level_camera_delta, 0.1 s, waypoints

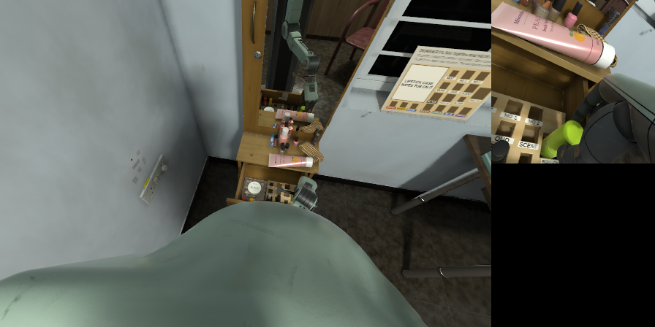R 258 907 371, -1 100 1, 52 0 85, 19, tips 20 30 149, 20 84 150, 8 54 76, -14 52 68. Base. Camera 1005, 0 86 51, 100 0 0

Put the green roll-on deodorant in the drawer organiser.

R500503500499500499486t500503499i500497499m500500500r500500500 B500500500
